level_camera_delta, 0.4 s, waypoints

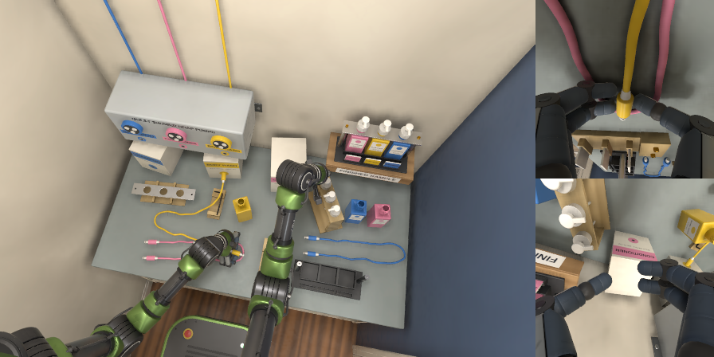R 117 1092 437, -7 97 23, -95 0 -30, 28, tips 0 -23 129, 12 22 131, -12 22 131. L -129 1370 260, 24 96 -12, 32 4 95, 17, tips 0 18 129, 12 -17 130, -12 -16 131. Base. Camera 2173, 0 93 38, 100 1 0

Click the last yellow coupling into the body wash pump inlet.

R500500501499501500501t500500500i500501500m500501500 L500492500500500500483t500485490i500511494m500513492 B500500500
